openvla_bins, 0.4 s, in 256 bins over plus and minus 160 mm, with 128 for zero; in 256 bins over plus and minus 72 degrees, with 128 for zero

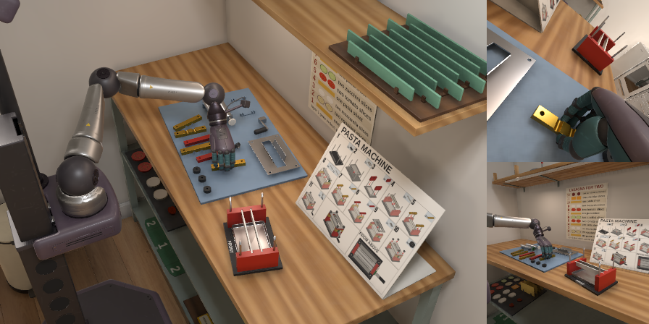R -51 5 1938, 2 76 65, 26 63 -74, 18, tips 15 30 125, 21 61 125, 4 64 125, -13 61 122, -28 60 109. Base. Camera 1290, -1 -76 -65

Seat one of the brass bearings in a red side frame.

128 117 118 128 128 128 1 128 133 126 128 126 127 128 127 128 128 127 128 128 128 128 128 128 128
